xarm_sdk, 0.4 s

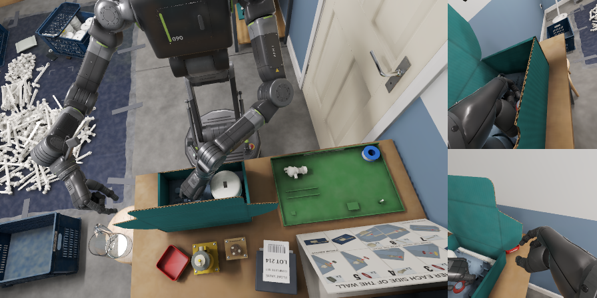R 569 -284 1060, 15 59 -79, 98 3 20, 5, tips 15 38 124, 21 80 126, 5 36 72, -9 33 67, -20 34 62. L 506 -76 856, -3 -2 -100, -58 82 0, 20, tips 17 -22 107, 17 -69 108, 6 -45 64, -10 -42 58, -22 -41 52. Base. Camera 790 110 1776, -43 -6 -90, 10 99 -11
right.set_servo_cartesian([569.3, -283.7, 1060.2, 165.6, -34.9, 100.0])
right.set_gripper_position(42)
right.move_thumb(15.2, 38.0, 124.4)
right.move_index(21.4, 79.7, 125.7)
right.move_middle(5.3, 35.6, 72.2)
right.move_ring(-9.3, 32.8, 67.0)
right.move_little(-19.6, 33.5, 62.5)
left.set_servo_cartesian([506.2, -75.6, 856.1, -180.0, -1.9, -144.6])
left.set_gripper_position(174)
left.move_thumb(16.9, -22.3, 107.1)
left.move_index(17.4, -69.2, 108.1)
left.move_middle(6.0, -44.7, 64.2)
left.move_ring(-10.0, -41.9, 57.5)
left.move_little(-21.7, -41.4, 51.9)
base.move(0.0, 0.0, 0.0)

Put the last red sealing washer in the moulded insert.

right.set_servo_cartesian([569.3, -283.5, 1060.2, 165.6, -34.8, 100.0])
right.move_thumb(15.2, 38.2, 124.3)
right.move_index(21.5, 79.6, 126.3)
right.move_middle(5.3, 35.3, 72.5)
right.move_ring(-8.8, 32.3, 67.9)
right.move_little(-18.2, 33.5, 62.7)
left.set_servo_cartesian([505.6, -75.6, 854.5, -180.0, -1.9, -144.6])
left.set_gripper_position(162)
left.move_thumb(15.9, -22.2, 107.1)
left.move_index(17.4, -68.1, 108.0)
left.move_middle(6.0, -44.8, 64.2)
left.move_ring(-10.4, -41.5, 58.2)
left.move_little(-21.0, -40.5, 52.4)
base.move(0.0, 0.1, 0.0)
